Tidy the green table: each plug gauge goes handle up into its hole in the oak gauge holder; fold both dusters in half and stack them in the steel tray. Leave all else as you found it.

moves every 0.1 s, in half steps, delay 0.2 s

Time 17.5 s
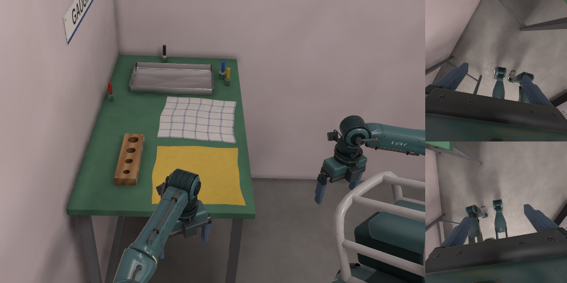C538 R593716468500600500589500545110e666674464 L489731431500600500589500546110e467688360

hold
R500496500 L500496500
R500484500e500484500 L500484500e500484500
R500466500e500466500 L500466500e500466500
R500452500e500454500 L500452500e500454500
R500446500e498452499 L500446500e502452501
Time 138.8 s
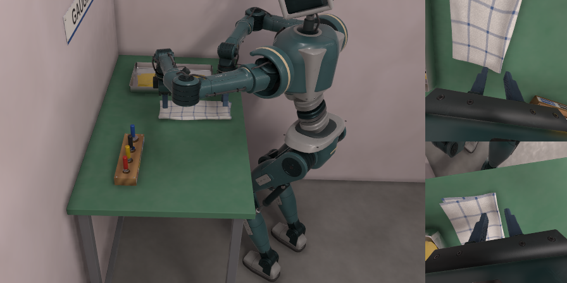C538 R521746627501599487510486401035e551686703 L462746621499599511509511401034e486683545

hold
hold
R502524501502500501500 L498524499496498499500
R502550501506502500500 L498550499494498500500
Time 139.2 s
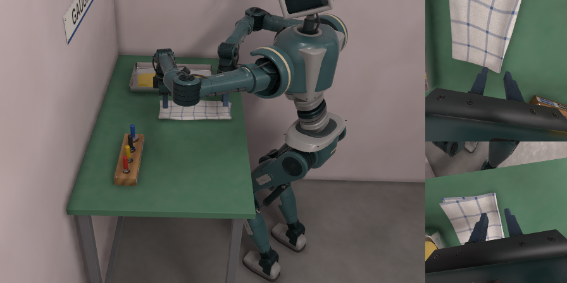C538 R521746627501599486510486401035e551686703 L462746622499599511509511401034e486683545

R502564501508502501500 L496566499492498499500
R502564501506502500500 L497564497494496500500
R502552501 L499550497
R500534500 L500534500
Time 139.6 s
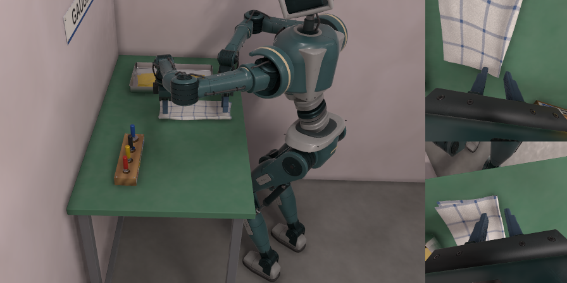C538 R522755628501599490509490401035e551689701 L462755621499600507510507401034e484684548

R500516500 L500518500
L500506500
R500500500
R500500500502500501465 L500500500500500500466
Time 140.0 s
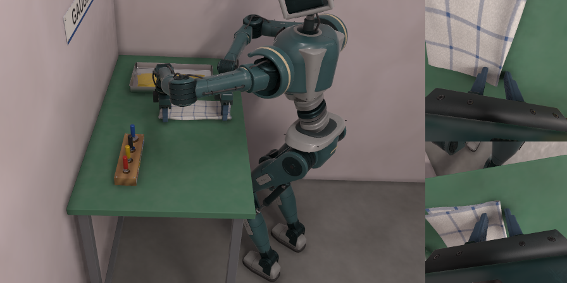C538 R522763628501600491509491401035e550693700 L461763621499600505512505401034e483686549

L500500500
hold
hold
hold
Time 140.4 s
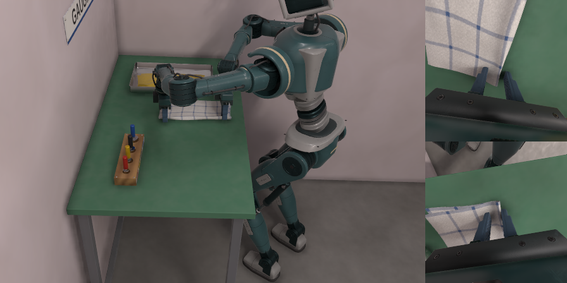C538 R522763628501600492509492401018e550693700 L461763621499600505512505401034e483686549

hold
hold
hold
hold
